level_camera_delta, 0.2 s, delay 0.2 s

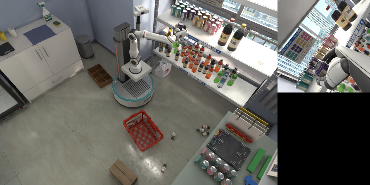R 465 1149 1742, 1 4 100, 99 10 -2, 59, tips 21 26 177, 33 106 178, 8 106 178, -15 61 79, -31 60 72. Base. Camera 2333, 0 81 59, 100 -1 0

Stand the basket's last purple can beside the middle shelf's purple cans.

R501473511497498494485t503532493i499482497m500484495r500500500l501500500 B500500500
